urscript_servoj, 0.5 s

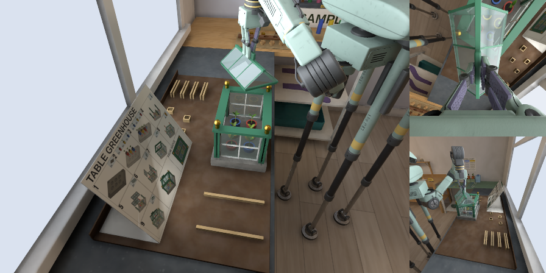R joints -42 117 47 108 -134 -115 1, 512 -125 334, 0 0 -100, 100 3 0, 12. Torso joints 617. Base. Camera 939 649 750, -22 -69 -69, -95 33 -2
servoj([-0.7385, 2.0505, 0.8239, 1.8862, -2.3387, -2.0118, 0.0158])
rq_move(231)
set_torso([0.617])
set_base([0.000, 0.000, 0.0000])

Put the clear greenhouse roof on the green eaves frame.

servoj([-0.9944, 2.0802, 0.8665, 1.8129, -2.3108, -2.0190, 0.7392])
rq_move(255)
